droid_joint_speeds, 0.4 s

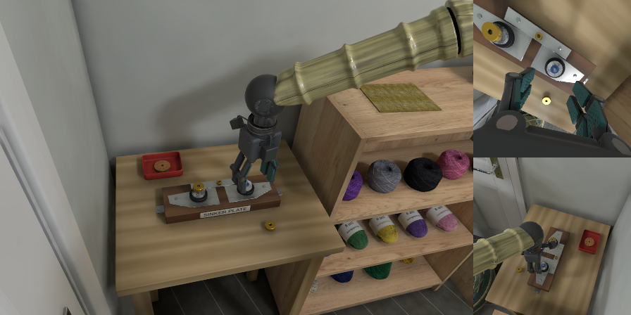R joints 139 26 36 108 -51 -58 51, 705 -133 928, 1 0 -100, -3 -100 0, 70. Torso joints 501. Base. Camera 242 250 1512, 62 -43 -66, -52 -85 7

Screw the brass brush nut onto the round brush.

[-0.09, 0.30, 0.25, 0.37, -0.39, -0.12, -1.47, 0.37, 0.000, 0.000, 0.000, 0.000]
